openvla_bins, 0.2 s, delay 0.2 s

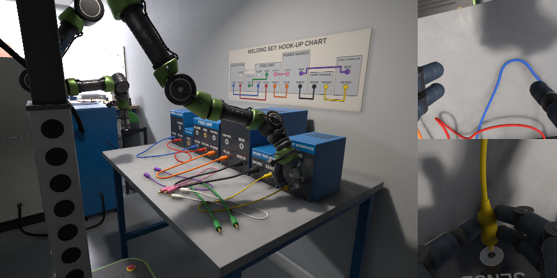R 288 170 910, 12 95 30, -57 -19 80, 11, tips 0 -14 144, 12 14 146, -12 14 146. L -443 -73 1332, 6 97 24, -30 -21 93, 84, tips 0 51 145, 12 -50 146, -12 -50 147. Base. Camera 1230, 0 -97 -22

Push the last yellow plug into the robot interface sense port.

133 127 132 128 128 128 0 128 128 128 128 128 128 128 128 128 128 128 128 128 128 128 172 128 128 128 128 128 128 128 128 128 128 128 128
